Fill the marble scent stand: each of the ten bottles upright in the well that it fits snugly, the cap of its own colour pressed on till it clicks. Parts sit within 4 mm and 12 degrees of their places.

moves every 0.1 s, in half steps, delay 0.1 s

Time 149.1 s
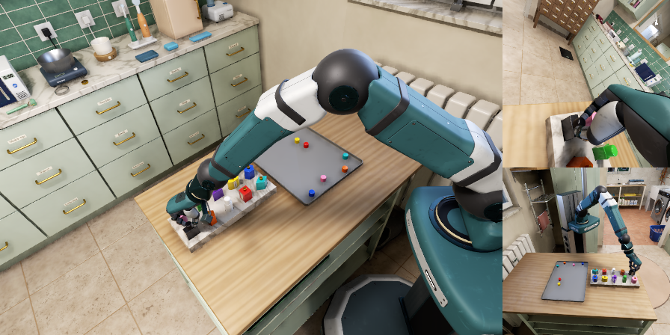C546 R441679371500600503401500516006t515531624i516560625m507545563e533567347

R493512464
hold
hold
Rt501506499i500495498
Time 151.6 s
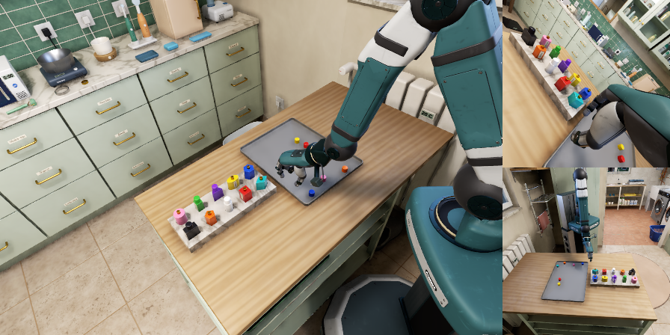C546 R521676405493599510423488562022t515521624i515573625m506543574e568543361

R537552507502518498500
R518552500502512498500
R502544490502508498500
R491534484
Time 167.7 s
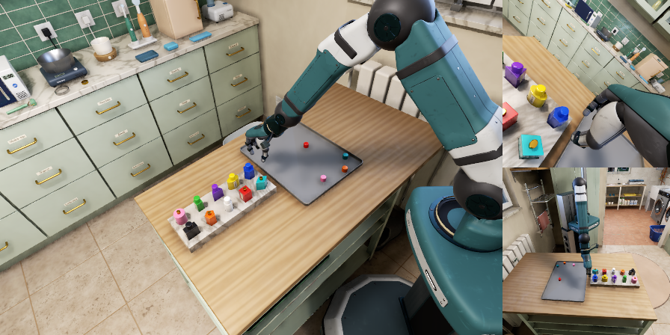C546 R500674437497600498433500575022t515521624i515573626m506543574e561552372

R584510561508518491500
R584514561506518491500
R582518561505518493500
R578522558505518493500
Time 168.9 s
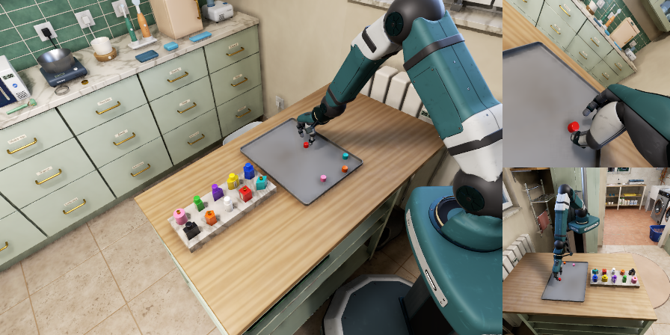C546 R538690466503600502452500588022t515521624i515573626m506543574e573562391

hold
hold
R485516491t500505500i500495500
R485528491
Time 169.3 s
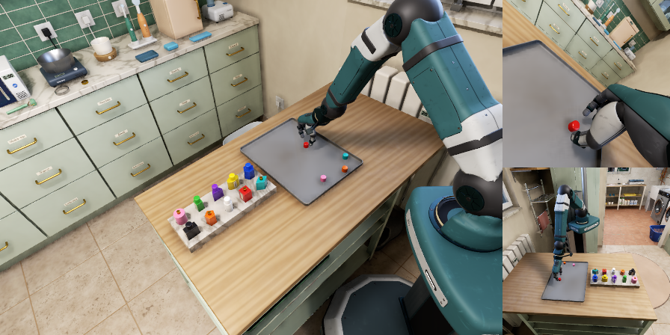C546 R539691466503600502452500588021t515521624i515572626m506543574e573562391

R485530491i500494500
R484522491t500504500i500494500
R484512489t500504500i500494500
Ri500494500
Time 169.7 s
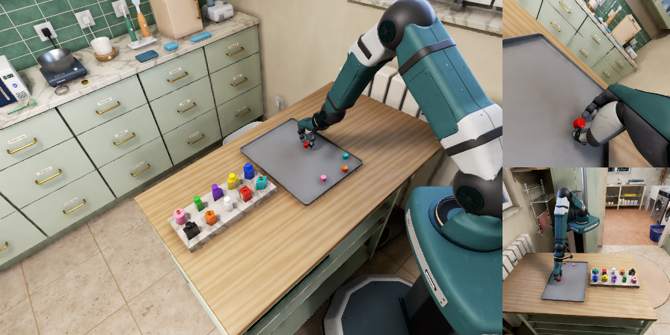C546 R539695466504600502452500588012t516527624i516565626m506543574e572566394

Rt499504500i500494500
Rt499504500i500494500
Rt499502500
Rt501504499i501495498
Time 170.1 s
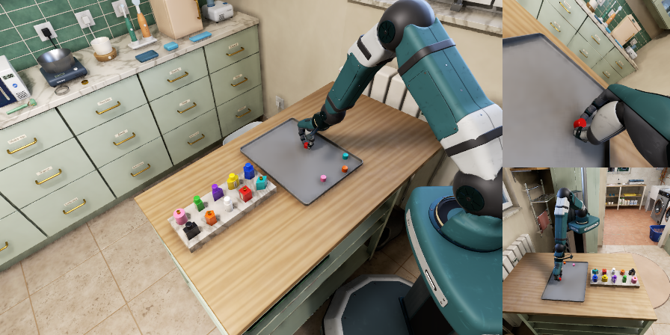C546 R539695466503600502452500588008t515529625i515560626m506543574e572565394

R485502491t502508497i502491496m500500497
R485500491t502512496i502488495
R484486489m501500497
R480468486500500498500t501512497m501500497
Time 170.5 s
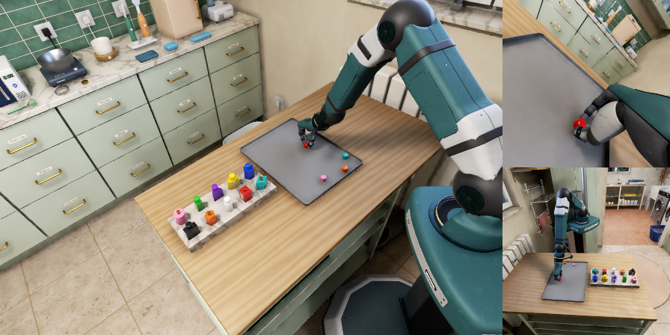C546 R539695466504600502452500588006t515530624i516559625m506543571e572565393

R471448474500496498500m500500497
R457436459500494498500m500500497
R437434439500488498500
R419440417500484498500i502490497m500500497
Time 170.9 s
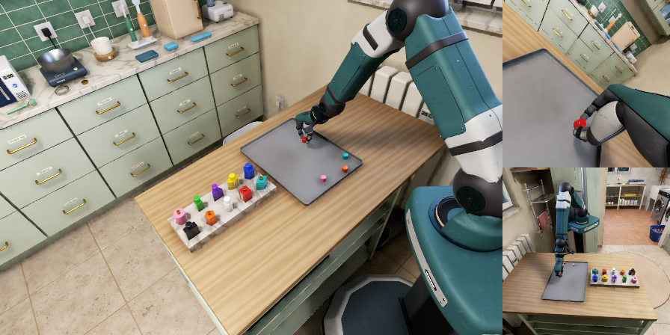C546 R533682460503600502448500585006t515530624i516559625m507544568e573556385

R406452400500480498500
R397464390500478498500
R392478385500476498500i501489496m500500497
R387486380500474498500
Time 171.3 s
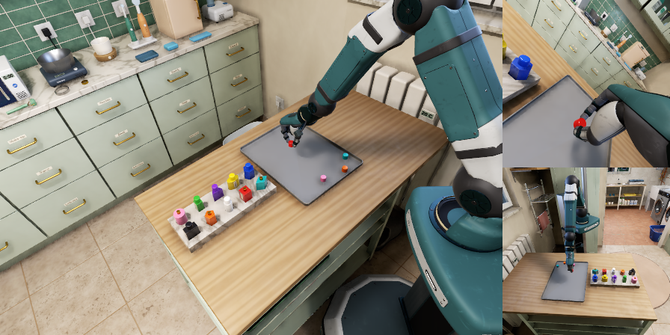C546 R518674442503600503434500575006t515530624i516559625m507544565e569549373

R386492376500474498500
R386496374500474498500m500501499
R390500374500474498500
R394504375502476500500
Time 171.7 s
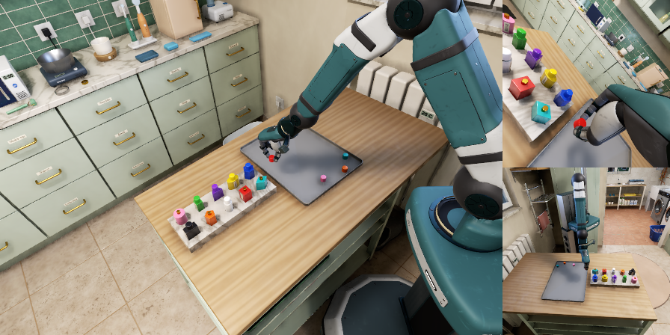C546 R498673420503600503419500558007t515530624i516559625m507545563e562548365

R403506383502480500500
R413508393500482498500
R425510406500486498500
R437512416502490498500
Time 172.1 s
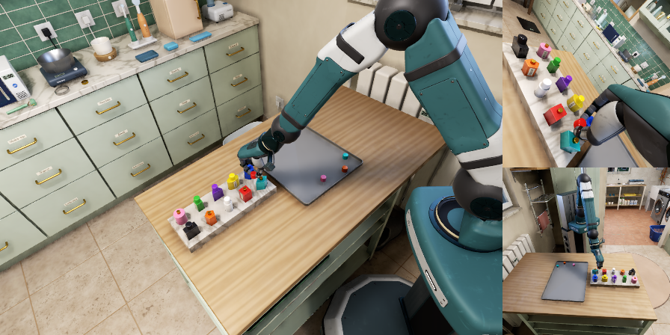C546 R486674407502600503412501548007t515530624i516559625m507545563e556549360

R452512431502494500500
R464512446
R474508456502500498500
R479504463
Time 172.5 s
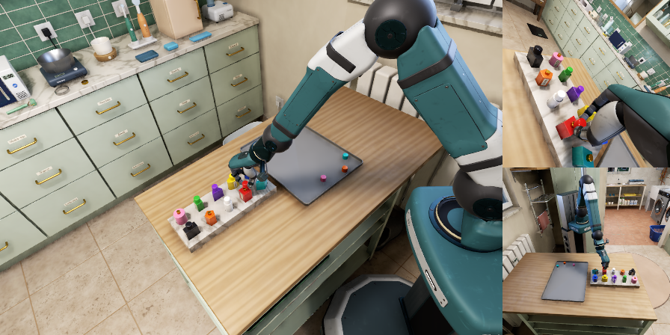C546 R482676403502600503410500544007t515530624i516559625m507545563e553551359

hold
hold
R480506466
R478510465
R478514465
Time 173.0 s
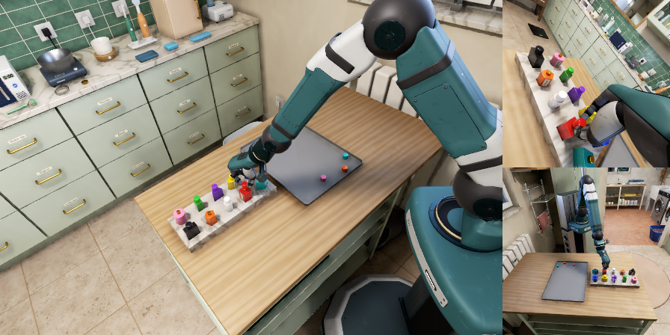C546 R481677402502600503410500544007t515530624i516559625m507545563e552552359

R480516466
R482516468
R482516468
R482514468
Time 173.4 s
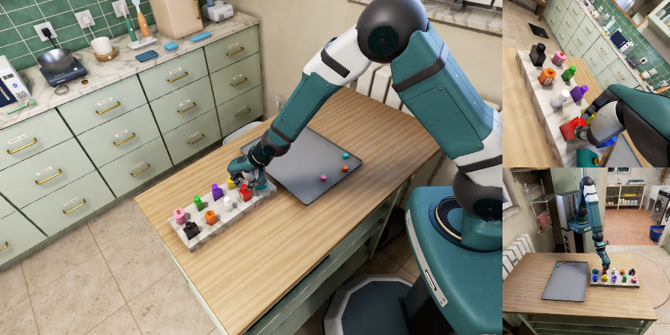C546 R481679402502600503410501544007t515530624i516559625m507545563e550553360

R484512466
hold
R482510466
hold
hold
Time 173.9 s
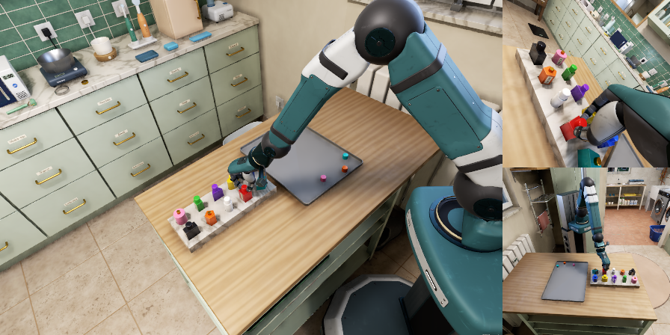C546 R481680402501600503410500544007t515530624i516559625m507545563e550554360

Rt501509498i501492498
R484508466t500503499i500497499
R484504466t500499500i500501500
R482502468t500497500i500503500
R484492468t500495500i500505500
R488480469t501489500i500513500m500499505
R506470479504506499500t500492500i499510500m500499504
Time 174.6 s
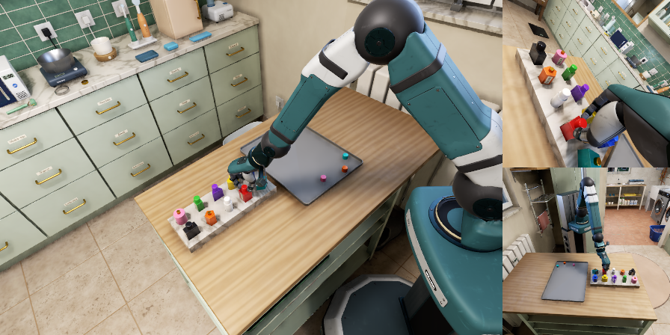C546 R481678402502600503410500544016t515524624i516566625m507544564e551552360

R528468491504512499500t500497500m500499509
R556476507502518498500i500502500
R576484517502522498500m500500506
R590492528502526498500
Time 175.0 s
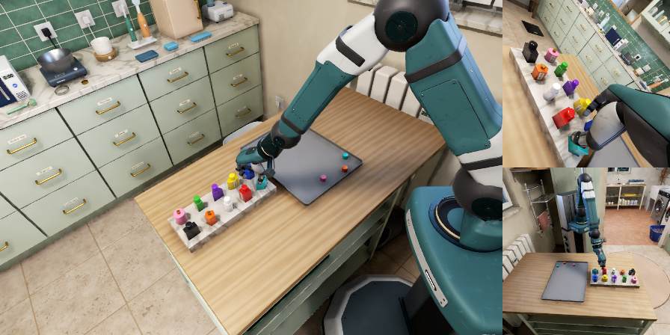C546 R492673408501600503414500551022t515521624i515573625m507543572e561546360

R595498533503530496500
R599504538503530496500
R600504542503532496500
R601508544503534496500
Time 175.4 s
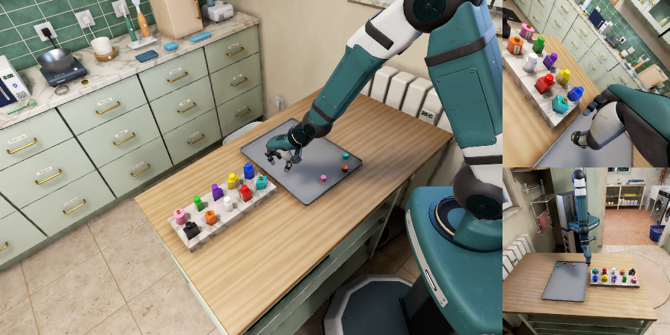C546 R516672419502600503426500567022t515521624i515573625m507543574e571543363

R603510547503534496500
R604514549503534496500
R606516551503534496500
R606522551501534496500
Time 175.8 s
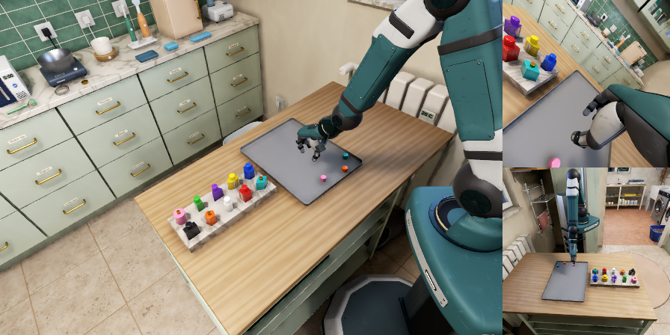C546 R540674431503600502443500582022t515521624i515573625m507543574e580542368

R604528551501534496500
R593536545502530498500
R578540540502524498500
R558546528501518496500
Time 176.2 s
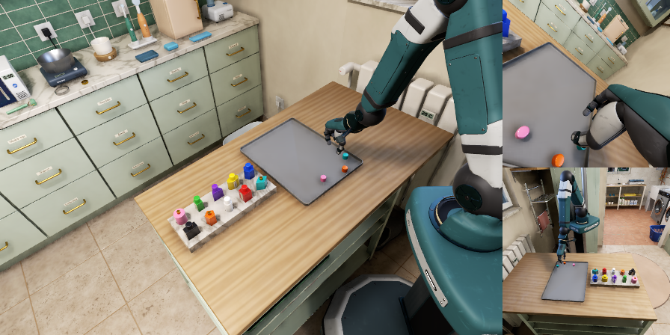C546 R562680442503600502462500593022t515521624i515573625m507543574e586546378

R539548520500514498500
R520542510
R506532501
R496518497
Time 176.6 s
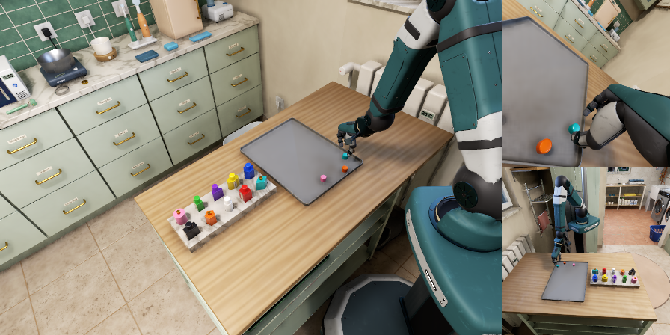C546 R571689446504600501470500595022t515521624i515573625m507543574e587552385

hold
hold
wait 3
R491504496
R490504498
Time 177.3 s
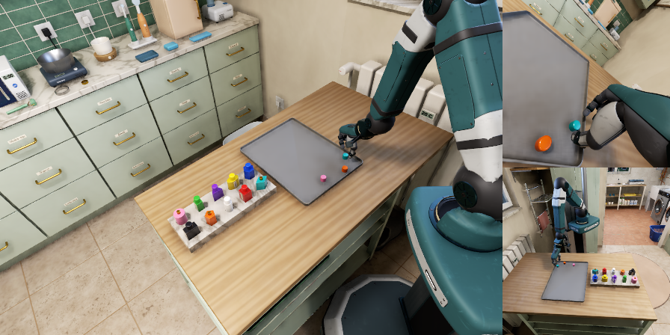C546 R571690446504600501470500595022t515521624i515573625m507543574e587552386

hold
hold
hold
R489514494t500504500i500495500
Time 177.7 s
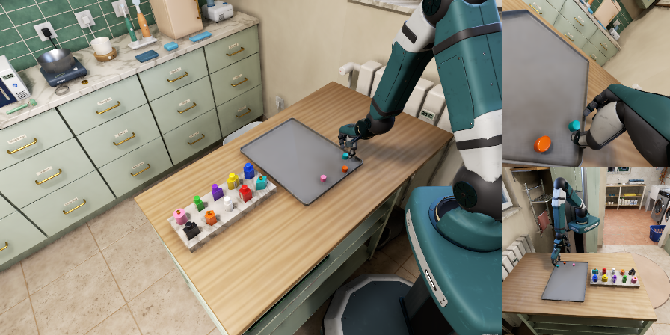C546 R572690447505600502470500595022t515521624i515573625m507543574e587553387

R491528496500502500500
R491530496t500504500i500495500
R489522496t500503500i500495500
R489512494t500503500i500495500
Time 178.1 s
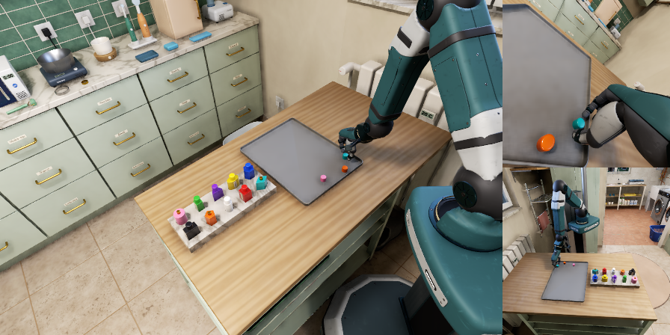C546 R572695447504600501471500596015t515525624i515567625m507543574e587556390

Rt500503500i500495500
Rt500503500i500495500
Rt500503500i500495500
Rt500504500i501495500
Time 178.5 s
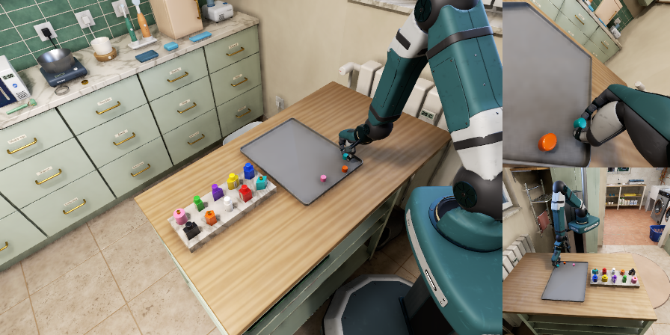C546 R572696447504600501471500596009t515528624i515561626m507543574e587557391

R489498496t500499500i500498500
R487486495t500504499i501495498
R483470493500498498500t500508498i501491497m500500497
R470452486502494498500t501512497i502489496
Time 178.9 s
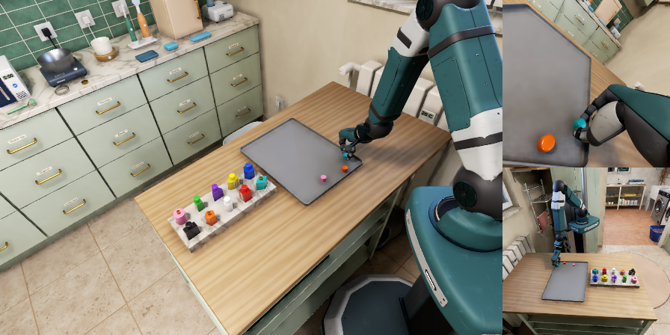C546 R571692447504600501470500595007t515529624i516559625m507543573e587554388

R454438477500492498500t501512497m500500497
R425434465500486500500t501512497m500500497
R401438454500478500500m500500497
R379452443500472498500m500500497
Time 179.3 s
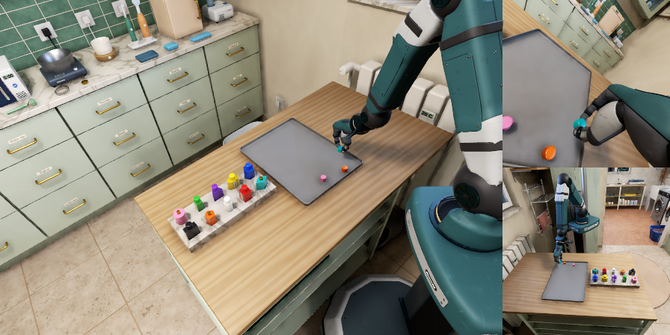C546 R558678441504600502457499590006t515530624i516559625m507544569e585545376

R367464439500470500500m500500497
R360476434500470500500
R355484429500470500500m500500497
R352492424500470500500
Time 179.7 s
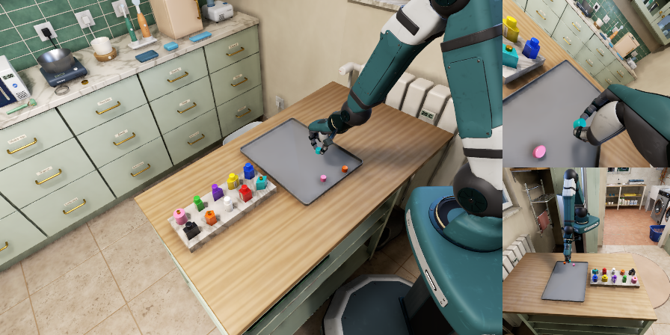C546 R537673432503600503440500580006t515530624i516559625m507544566e578542367

R352498422500470500500
R355502420500472498500t502512497m500501498
R361504420500474498500
R374506424500478500500
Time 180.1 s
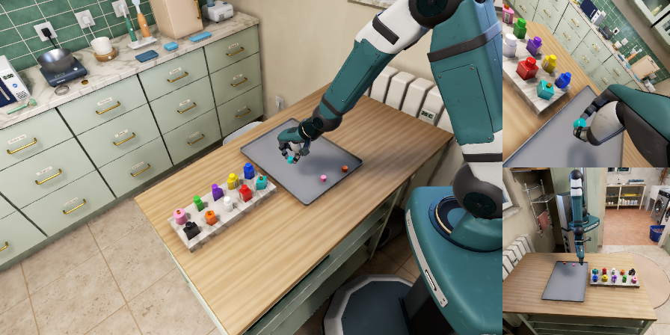C546 R514673422503600503425500566007t516530624i516559625m507545563e568544364

R388508429502482500500
R405510436502486500500
R420512441502490500500
R439514449
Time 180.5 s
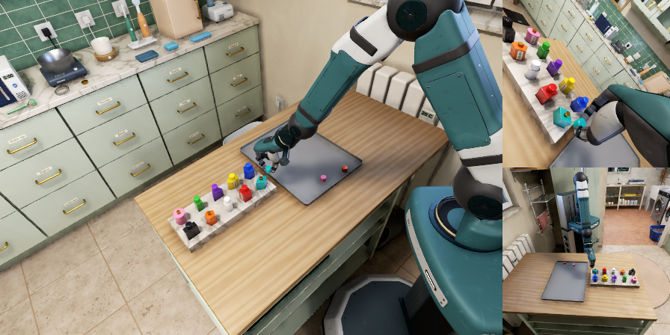C546 R498674415502600503417500556007t516530624i516559625m507545563e561547363

R455512459502498498500
R468508465
R476504467
hold
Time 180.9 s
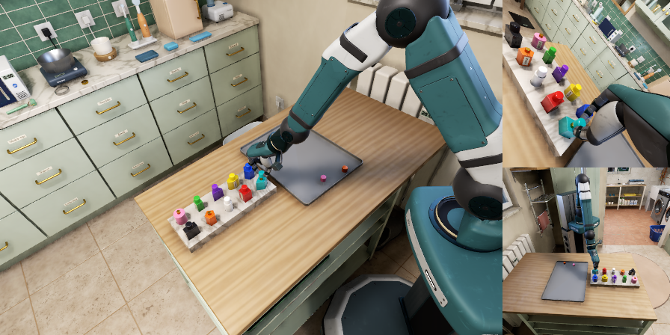C546 R495676413502600503416500555007t516530624i516559625m507545563e558549363

R480500469502502498500
hold
R477504471
R478508469
R478512469
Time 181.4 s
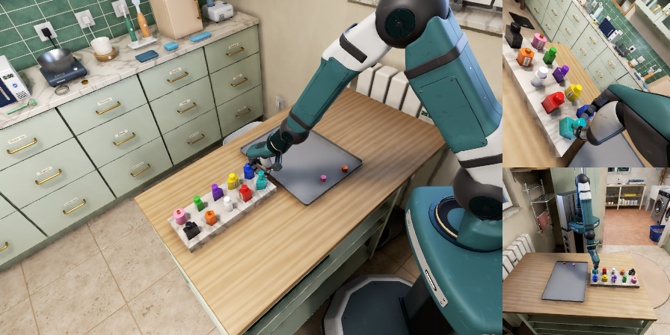C546 R495676413502600503416500555007t516530624i516559625m507545563e558549363

R479514471
R479516471
R479516471
R479514471
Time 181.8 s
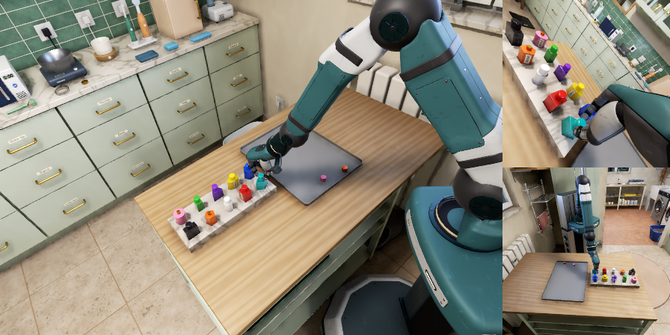C546 R494679413502600503416500555007t516530624i516559625m507545563e556551364

R481512472
R481510470
hold
hold
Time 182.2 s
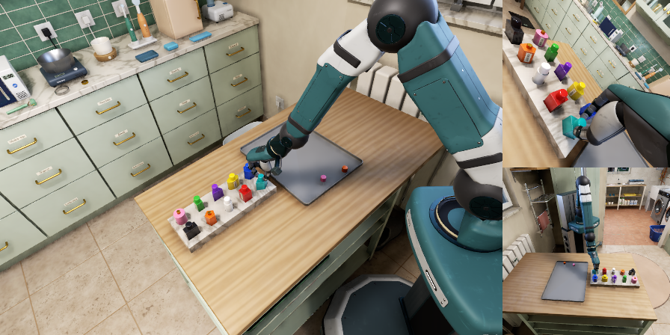C546 R494680413502600503416500555007t516530624i516559625m507545563e556551365

Rt501509498i500492498
R481506470t500503499i500497499
R481504470t500499500i500501500
R481500472t500497500i500503500
R483490472t500495500i500505500
R489478471t500489500i500513500m500501503
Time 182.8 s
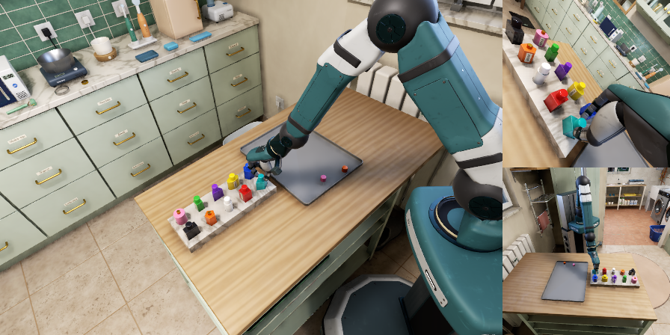C546 R495679413502600503416500555011t515527624i516563625m507545563e557551364

R509468475502506498500t500493500i500511500m500499504
R533468480502512498500t500497500i500507500m500498508
R560476487502516498500m499499508
R581486494502520498500
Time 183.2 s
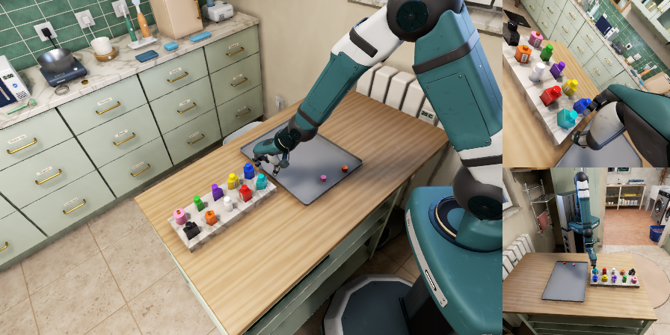C546 R505673414502600503420500560022t515521624i516573625m507543571e565545362

R594498498502524498500
R600508499501526496500m500500502
R600520501501528496500
R595530504503528496500
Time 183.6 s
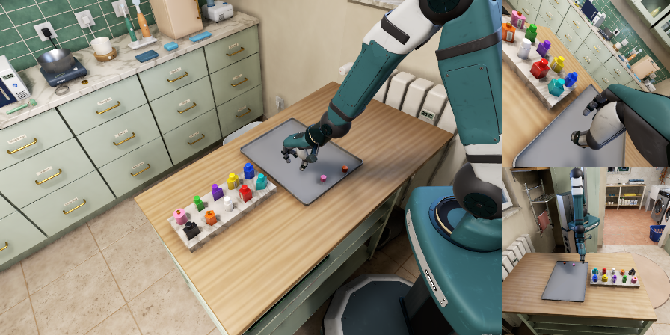C546 R528673418502600502431500573022t515521624i516573625m506543574e574541362

R579544503503524496500
R561554502501520496500
R535558499500516498500
R513554494502510498500
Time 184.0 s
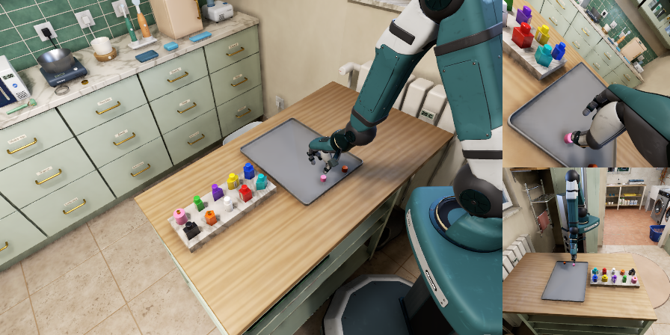C546 R545683421503600502442500582022t515521624i516573625m506543574e575545371

R500546490
R490534488
R484518487500502498500
R482508488
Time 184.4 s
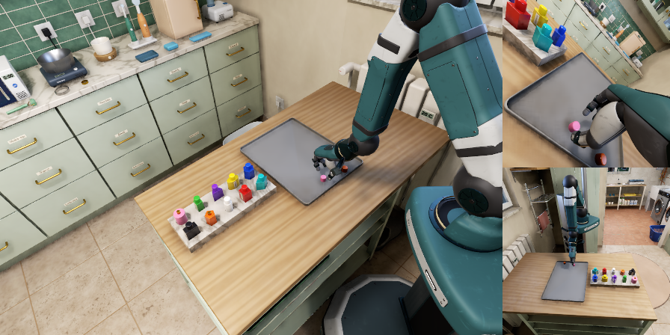C546 R547690421503600502444500583022t515521624i516573625m506543574e573550378

hold
R480502486
R480502486t500505500i500495500
R480514486
R480526488
